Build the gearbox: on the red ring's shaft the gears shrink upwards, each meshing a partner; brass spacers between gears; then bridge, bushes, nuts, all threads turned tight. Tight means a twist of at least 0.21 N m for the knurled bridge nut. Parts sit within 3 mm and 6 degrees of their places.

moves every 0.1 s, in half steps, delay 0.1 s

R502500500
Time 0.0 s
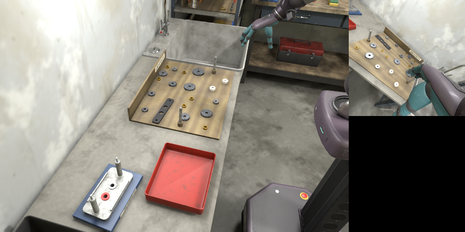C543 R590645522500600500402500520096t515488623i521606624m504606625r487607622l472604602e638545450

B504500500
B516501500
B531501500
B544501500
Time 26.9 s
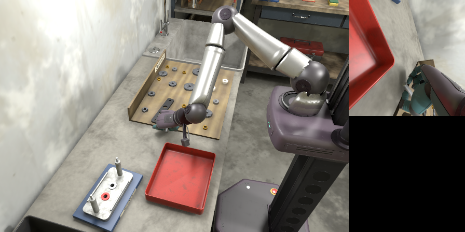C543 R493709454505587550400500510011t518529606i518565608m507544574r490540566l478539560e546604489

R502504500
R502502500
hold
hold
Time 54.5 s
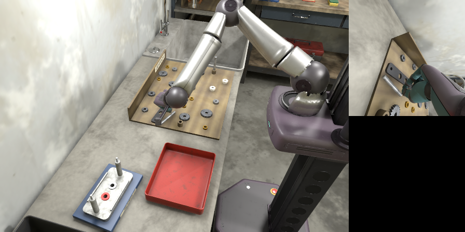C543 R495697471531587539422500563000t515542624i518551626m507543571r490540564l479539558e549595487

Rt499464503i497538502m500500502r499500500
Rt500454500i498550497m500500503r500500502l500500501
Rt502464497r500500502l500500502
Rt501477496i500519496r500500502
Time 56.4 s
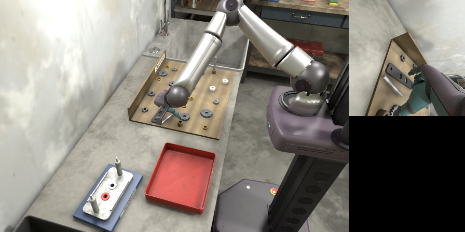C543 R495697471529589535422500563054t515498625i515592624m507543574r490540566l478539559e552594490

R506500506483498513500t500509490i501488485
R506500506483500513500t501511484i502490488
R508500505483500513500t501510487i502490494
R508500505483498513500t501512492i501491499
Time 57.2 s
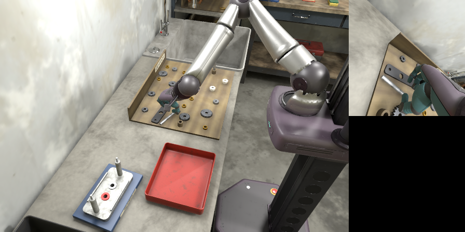C543 R497698473513598516421500561014t517527606i517567608m507543574r490540566l478539559e564593500

R508500505483498513500t501500500i500497500m500500501r500500501l501500500
R508502505485498513500t500503500i500498501r500500501
R508502505485498513500t500504500l500500501
R508502505485498513500t500501500i500498500m500501500r500500499
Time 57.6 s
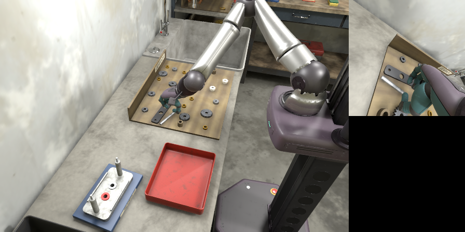C543 R497698474505600506420500561013t517526606i518565608m507543574r490540566l479539559e571594506

R506508504489500509500t500504499i501495498m500500498r500500498l500501498
R504514502t500501500i500499500m499500500r500500499l500501500
R502522500t500501500i499502500r500500501l500500501
R500524498i499503501m500500501r500500501
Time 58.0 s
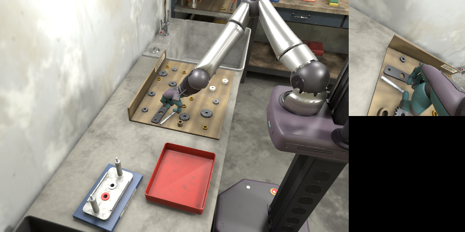C543 R498700474500600500420500560009t517529606i518562607m506543574r490540565l479540559e574597508

R502522498
R502520500
R502514500
R502508500
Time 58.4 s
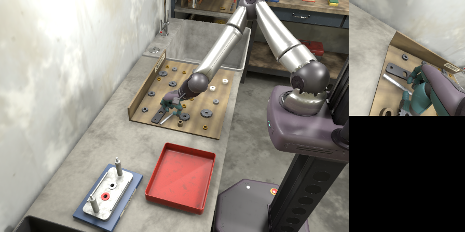C543 R498704474500600500420500560010t517529606i517565608m506543574r490540566l479539560e573599509

hold
hold
hold
R500502498e500510504
R500506496
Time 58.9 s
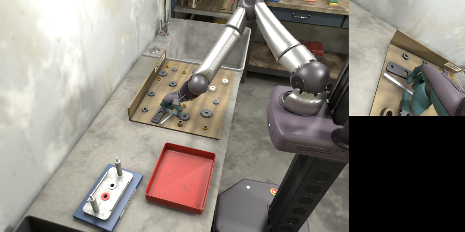C543 R498705474500600500420500560010t517529606i517565608m506543574r490540566l479539560e572600509

R500508494
R500508494
R502510498
R502508500
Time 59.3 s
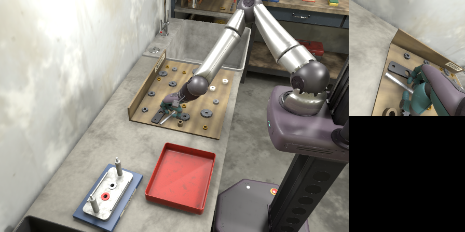C543 R498707473500600500420500560010t517529606i517565608m506543574r490540566l479539560e571602509

R502508500
R502506498
R504506498
R504504498
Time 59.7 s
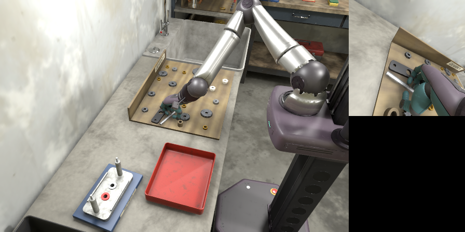C543 R498708473500600500420500560010t517529606i517565608m506543574r490540566l479539560e571603509

R504504498
R502498500
R502498500
hold
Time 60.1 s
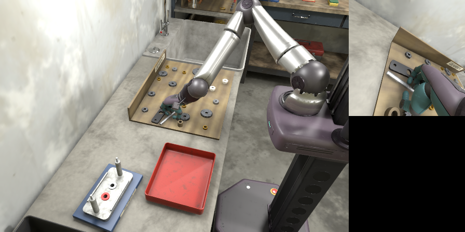C543 R498708473500600500420500560010t517529606i517565608m506543574r490540566l479539560e571603509

hold
Ri500499500
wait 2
R504500498
R506500496
R508500495
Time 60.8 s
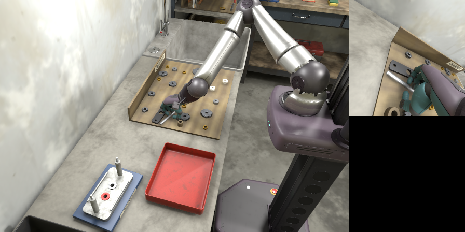C543 R498708473500600500420500560010t517529606i518564608m506543574r490540566l479539560e571603509

R508500495
R506502496
R506502496
R506504496
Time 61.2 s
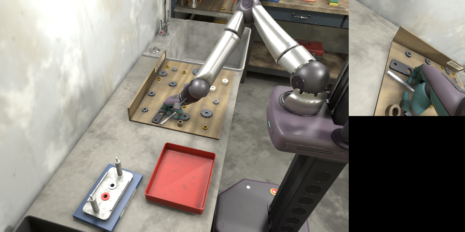C543 R499709472500600500420500561010t517529606i518564608m506543574r490540566l479539560e571603509

hold
R504504498
hold
R502504498
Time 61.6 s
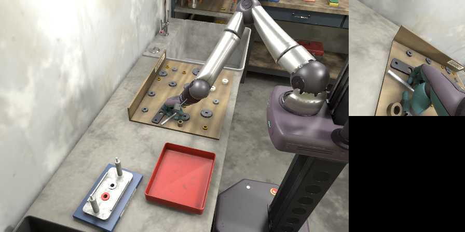C543 R499709472500600500420500560010t517529606i518564608m506543574r490540566l479539560e571604509

hold
R502504500i500501500
R502498500
Ri500501501
hold
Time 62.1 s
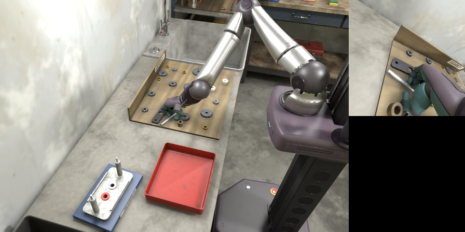C543 R499709472500600500420500560010t517529606i518564607m506543574r490540566l479539560e571604509

hold
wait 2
Rt500505500i500495500
hold
Ri500495500
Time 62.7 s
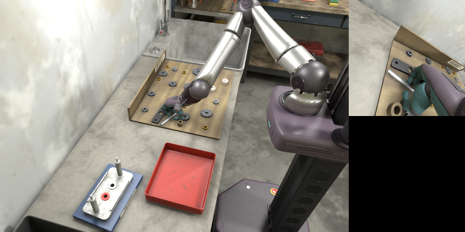C543 R499709472500600500420500560005t517533606i518561608m506543574r490540566l479539560e571604509

Ri500495500
Rt500501500i500495500
Rt500499500i500499500
R502502498t501501499i501498499m500500499r500500499l500500499
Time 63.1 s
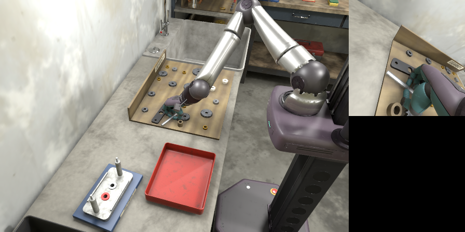C543 R499709472500600500420500561002t517533606i518558608m506543574r490540566l479539560e571603509

Rt501504497i501496497m500500497r500500497l501500497
Rt501506497i501494497
Rm500500497r500500497l501501497
Rt500506498i501493498m500500497r500500497
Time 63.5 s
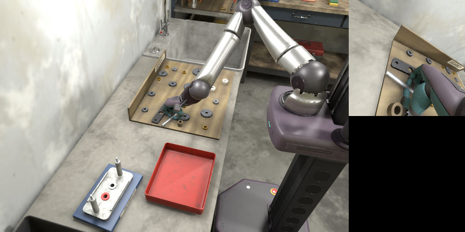C543 R499710472500600500420500560000t518535605i519557607m506543571r490540563l479539557e570604509

Rm500500497r500500497l500500498
Rt500507497m500500497r500500497l500500498
Rt501507497m500500497r500500497l500500498
hold
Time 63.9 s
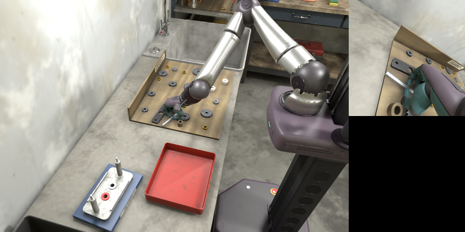C543 R499709472500600500420500561000t518535606i519556608m507543567r490540559l479540554e570604509

Ri501493497m500500497r500501498l500501498
hold
hold
R502496500m500501498r499501499l500501499
R502492500
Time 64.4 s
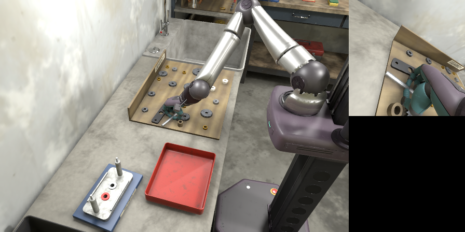C543 R499709472500600500420500561000t518535606i519556608m507544564r490541557l478541552e570604509

R502486500
R502480500m500501500r500501499l500500499
R502474500
R502468500
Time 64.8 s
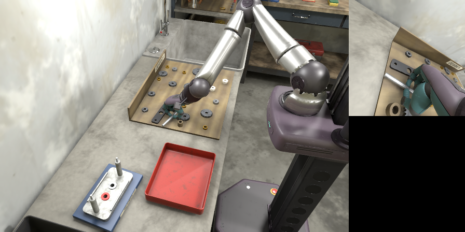C543 R500706472500600500420500560001t518535606i519556608m507545563r490542556l478542551e571601509

R502466498
R502464498500498500500
R510468493500496500500e518480501
R521472487500490500500e522480503
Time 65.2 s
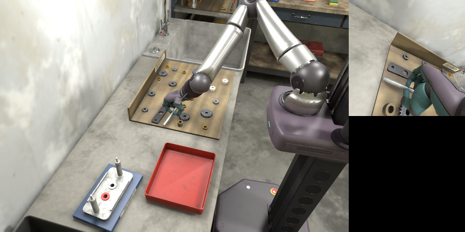C543 R500701472500600500420500560001t518535606i518556608m507545563r490542556l478542551e574596508

R540480473500482500500e528482506
R556488464500472500500
R571498453500464500500
R577506451500460500500
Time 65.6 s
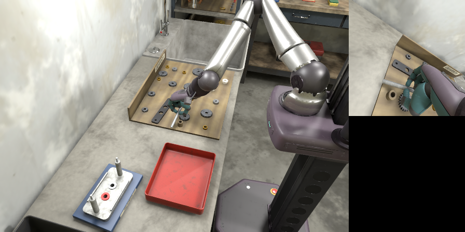C543 R509698466500600500411500547001t518535606i518556608m507545563r490542556l478542551e579592509

R575514451498462500500e537508518
R565520458498466500500
R550524467498476500500
R534528476500484500500
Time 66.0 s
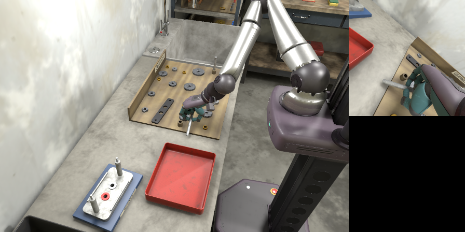C543 R521702458500600500404500527001t518535606i518556608m507545563r490542556l478542551e585594512

R519528487
R510528493
R504526498
R502522500
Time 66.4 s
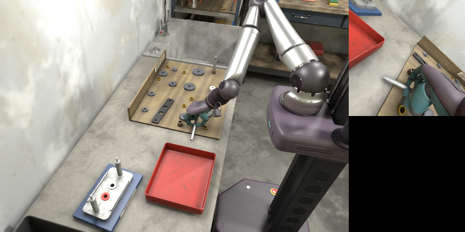C543 R523707456500600500403500523001t518535606i518556608m507545563r490542556l478542551e583600514

R502516500
R502510500e500518506
R502506500
R502504500
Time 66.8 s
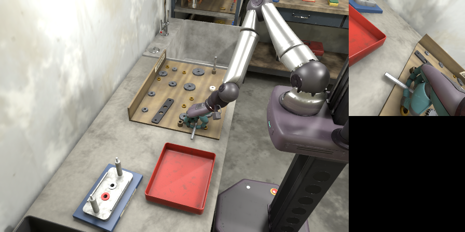C543 R523709457500600500403500523001t518535606i519556608m507545563r490542556l478542551e583603514

hold
hold
R502498500
hold
Rt500506498i502493496r500501500
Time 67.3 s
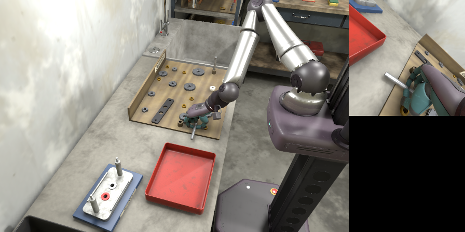C543 R523709457500600500403500523001t518535606i519556608m507545563r490542556l478542551e583603514

hold
R502500498t500504498i501496497
R502502498t500501500i499499500r500499500
Rt500498500i499502500
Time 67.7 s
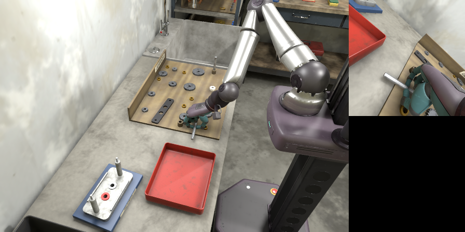C543 R523709457500600500403500524001t518535606i519556608m507545563r490543556l478542551e583603514

Rt500496500i499504500
Rt500495500i499505500
hold
hold
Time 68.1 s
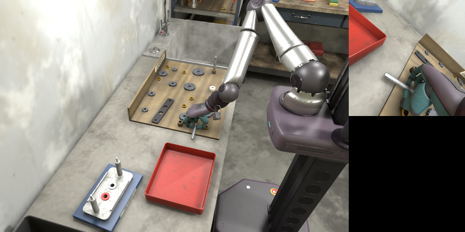C543 R523709457500600500403500523008t518530606i518561608m507545563r490542556l478542551e583603514

hold
hold
R500494500t500502500
R500488500
